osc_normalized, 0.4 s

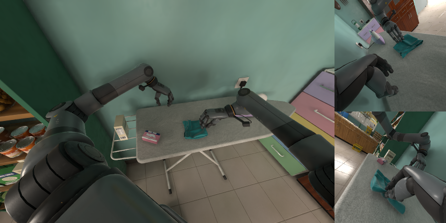R 557 90 920, -22 29 -93, -41 84 35, 0, tips 16 37 125, 24 51 125, 6 51 126, -13 48 121. L 549 349 971, 0 0 -100, -55 84 0, 40, tips 17 -19 124, 26 -75 125, 6 -75 125, -15 -75 121. Camera 119 45 1403, 61 40 -69, 55 -84 0

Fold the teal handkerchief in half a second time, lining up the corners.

[0.017, -0.062, -0.105, -0.013, 0.021, 0.008, 1.00, 0.000, 0.000, 0.000, 0.000, 0.000, 0.000, 0.000, 0.000, 0.000, 0.000, 0.000, 0.000, 0.000, 0.000, 0.000, 0.000, 0.000, 0.000, 0.17, 0.000, 0.000, 0.000, 0.000, 0.000, 0.000, 0.000, 0.000, 0.000, 0.000, 0.000, 0.000]
